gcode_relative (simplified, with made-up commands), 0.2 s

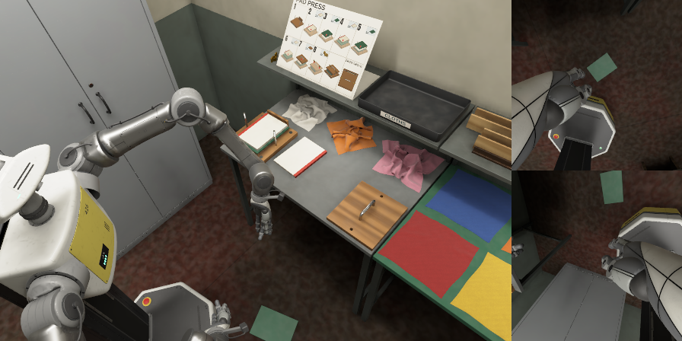R 410 -159 967, -14 99 3, 3 3 -100, 21, tips 30 104 101, 28 155 104, 6 128 133, -19 156 105. L 580 30 921, -52 -71 -47, -26 -39 88, 21, tips 30 -105 101, 29 -155 104, 6 -128 133, -18 -154 109. Base. Camera 606 -621 2050, 2 65 -76, 97 -19 -14

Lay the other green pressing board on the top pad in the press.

T1 G91 G1 X23.0 Y-1.5 Z-1.8 A-2.0 B-8.2 C0.3 S21.0
T2 G91 G1 X0.0 Y0.0 Z0.0 A0.0 B0.0 C0.0 S21.3
